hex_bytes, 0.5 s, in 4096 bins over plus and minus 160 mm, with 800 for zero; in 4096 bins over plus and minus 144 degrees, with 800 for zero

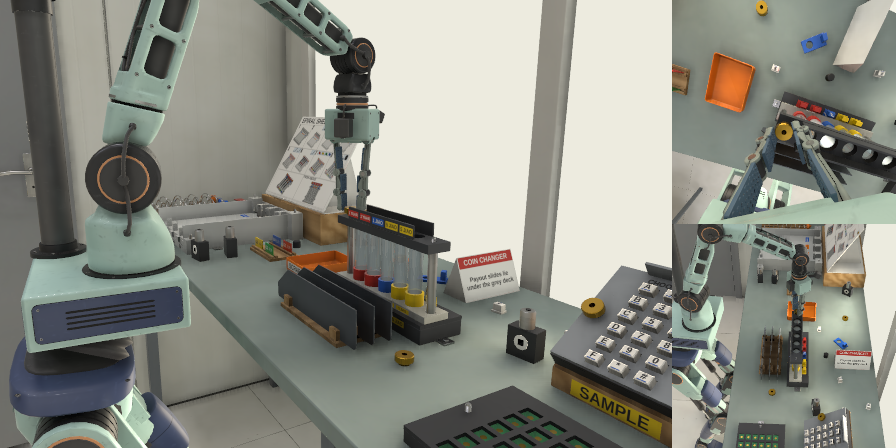R 32 182 1069, 0 100 0, 90 0 -44, 29. Base. Camera 383, 0 21 98, 100 0 0

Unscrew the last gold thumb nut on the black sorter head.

7FE7FE7FC8017FF498FF2800800800
